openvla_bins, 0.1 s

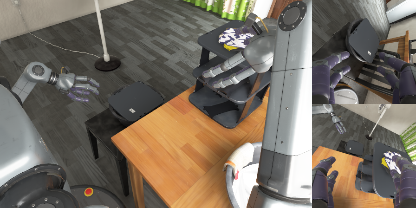R 212 -136 639, -38 -3 92, 61 -76 23, 151, tips 22 -87 176, 22 87 176, -22 87 176, -22 -87 176. L -329 -58 1113, 72 30 63, 70 -36 -62, 80, tips 22 50 176, 22 -49 176, -22 -49 176, -22 49 176. Camera 1453, 1 -70 -72

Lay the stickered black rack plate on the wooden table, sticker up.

128 128 128 128 128 128 255 128 128 128 128 128 128 128 128 128 128 128 128 130 134 135 118 120 119 135 128 128 128 128 128 128 128 128 128 128 128 128
